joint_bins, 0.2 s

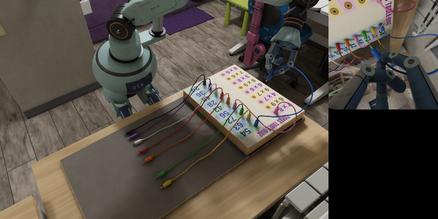R joints -43 46 49 -50 95 92, 545 277 213, 28 -65 -71, 61 -45 65, 14, tips 0 28 101, 8 -1 143, -8 0 143. Torso joints 120. Base. Camera 948 -387 780, -61 34 -72, 54 84 -7

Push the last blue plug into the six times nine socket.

118 150 99 126 137 169 0 128 128 128 128 128 128 128 128 128 128 128 128 128
